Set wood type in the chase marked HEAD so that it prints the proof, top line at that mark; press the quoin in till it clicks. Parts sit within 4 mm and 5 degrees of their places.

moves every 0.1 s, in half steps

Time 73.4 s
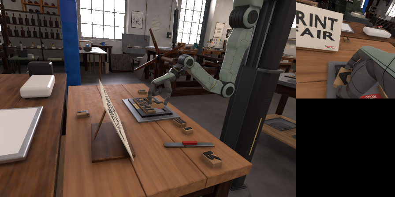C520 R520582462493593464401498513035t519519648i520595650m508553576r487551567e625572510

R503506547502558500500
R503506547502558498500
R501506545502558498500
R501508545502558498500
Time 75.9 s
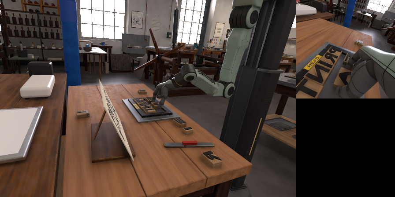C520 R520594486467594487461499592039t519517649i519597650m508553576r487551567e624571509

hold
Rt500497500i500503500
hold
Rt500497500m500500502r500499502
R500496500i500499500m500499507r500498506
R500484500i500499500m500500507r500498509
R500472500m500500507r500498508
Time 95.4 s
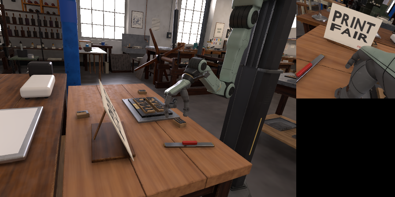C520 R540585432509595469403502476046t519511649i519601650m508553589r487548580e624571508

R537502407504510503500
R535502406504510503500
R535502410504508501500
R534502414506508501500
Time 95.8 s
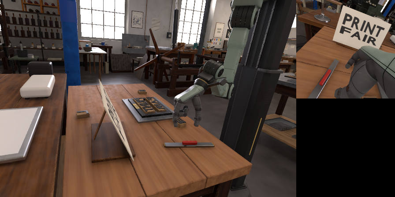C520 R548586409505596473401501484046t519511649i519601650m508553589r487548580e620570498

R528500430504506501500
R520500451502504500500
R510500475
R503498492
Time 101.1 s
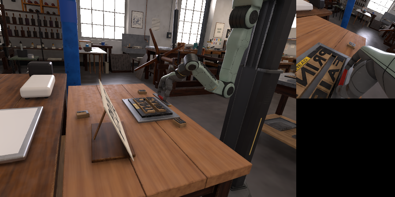C520 R528585493476597490461500592034t519520649i519593650m508554576r487551567e624571509

R500500500
hold
R500500500
R500510498
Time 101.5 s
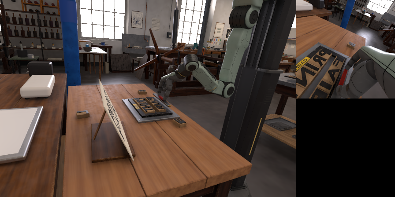C520 R528585493476597490461500592034t519520649i519593650m508554576r487551567e624571509

R503520496
R503522496
R498520498
R487512494
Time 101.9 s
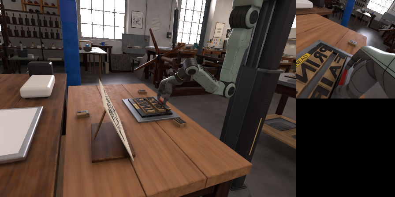C520 R528590492476597490461500592034t519520649i519593650m508554576r487551567e625572510

R477504490
R471500489
R473498490
R483498491
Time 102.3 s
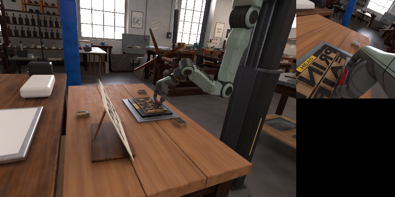C520 R522590490476597490461500592034t519520649i519593650m508554576r487551567e621571507

R492500497498500500500
R498502502494500499500
R499502504490500496500
R499502506
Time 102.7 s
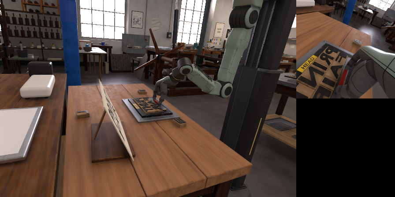C520 R521591490478596486461505592034t519520649i519593650m508554576r487551567e620571507

R497502508
R499504504502500502500
R502508500506500503500
R502510498508500503500
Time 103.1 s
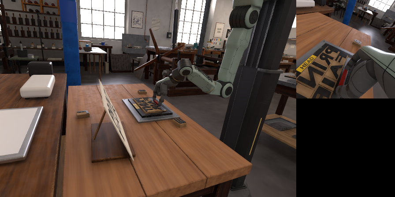C520 R521593490476596488461502592035t519519649i519592650m508554576r487551567e620571507

R502510498
hold
R500502500
hold
hold
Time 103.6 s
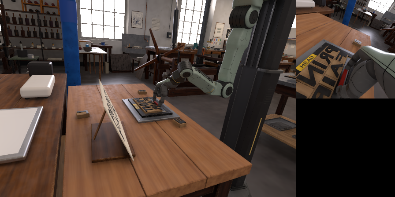C520 R521594490476596489461501592035t519519649i519592650m508554576r487551567e621571508

R500504500
R500508500
R500514500502500500500
R500520500
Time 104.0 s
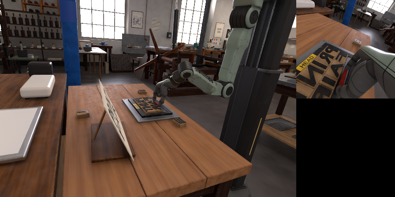C520 R521594490475596489461500592035t519519649i519592650m508554576r487551567e622571508

R500526500
R498530502
R498532500
R498534500
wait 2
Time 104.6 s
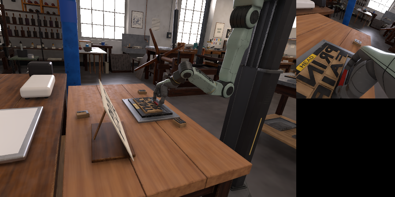C520 R521594490475596489461501592035t520518649i520591650m508554576r487551567e622571508

R498522500
R498512500
R498504500
R500498500
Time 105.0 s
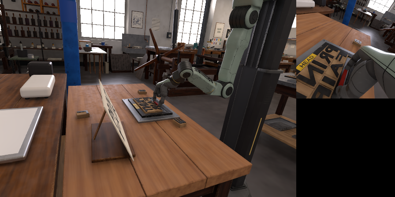C520 R521594490476596489461500592035t520518649i519592650m508554576r487551567e621571508

R500496500
hold
R500496500
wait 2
Rt501511499i501490499
Rt501500500i501500500
Rt500499500i500501500
hold
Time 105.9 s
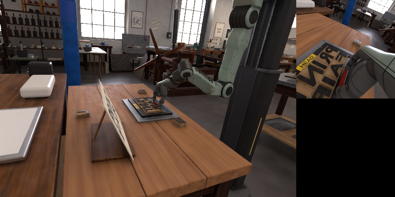C520 R521594490476596490461500592038t519517649i520593650m508554576r487551567e621571508

R500500500t500499500i500501500
hold
Rt500496500i500505500m500500501r500500501
Rt500495500i500506500m500499506r500498506
Rt500497500m500500507r500499506
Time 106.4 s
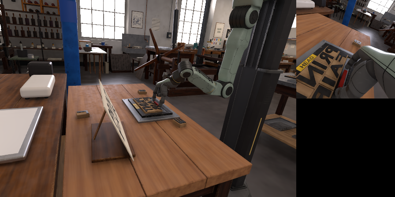C520 R521594490476596490461500592044t519512649i519599650m508553580r487550571e621571507

Rm500500507r500499506
Rm500500507r500499506
Rm500499506r500499505
R500494500t500499500i500501500r500499504
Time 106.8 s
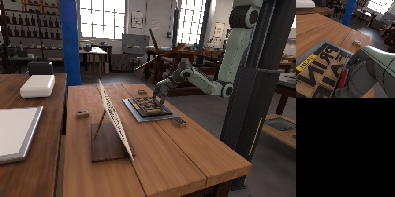C520 R521594490476596490461500592045t519512649i519600650m508553589r487549578e621571507

R500482500
R500470500
R500462500
R502456512500492500500t500499500i500501500
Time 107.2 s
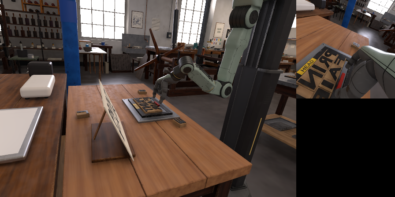C520 R521586490476596490460500592046t519511649i519601650m508552589r487548579e619571506

R507454534498478502500
R512460551497468504500
R515464559497462506500
R515466559495460505500
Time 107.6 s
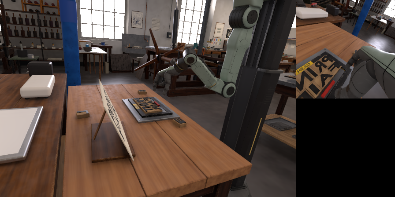C520 R524578501477595481438501579047t519511649i519601650m508552589r487548579e626572511

R512470553495464505500
R509474546497468506500
R509476544497468504500
R509476544497470504500
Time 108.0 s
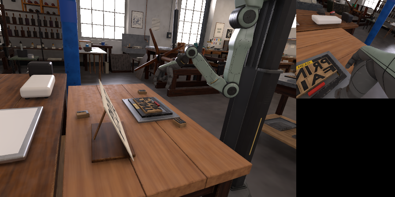C520 R526571511480594472420501560047t519511649i519601650m508552589r487548579e632572512

R511476544497470504500
R509476544495470503500
R507476544495470503500
R509476546496468501500
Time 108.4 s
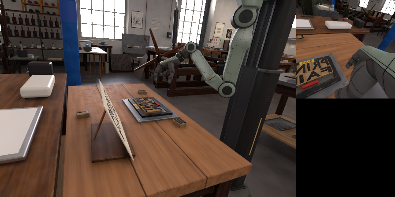C520 R529566521485593465408500539047t519511649i519601650m508552589r487548579e629572512

R510474548496468501500
R509474544496470501500
R506480535496476499500
R504488523498484500500
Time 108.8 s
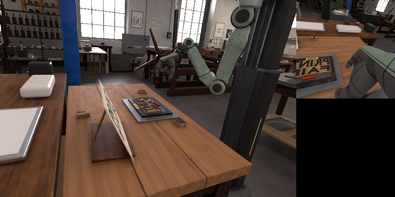C520 R531561530492591460402500520047t519511649i519601650m508552589r487548579e619571518

hold
R500498500
R500498498500500500500
R500500500
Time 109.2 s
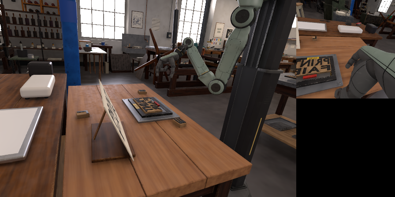C520 R531561530493591460402500518047t519511649i519601650m508552589r487548579e618571520

hold
hold
hold
hold
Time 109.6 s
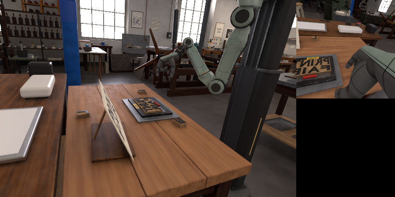C520 R531561530493591460402500518047t519511649i519601650m508552589r487548579e618571520

hold
hold
hold
hold
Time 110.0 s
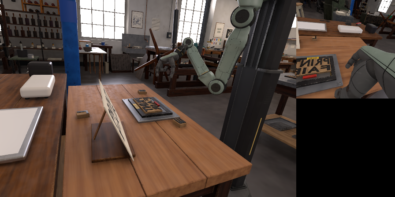C520 R531561530493591460402500518047t519511649i519601650m508552589r487548579e618571520

done
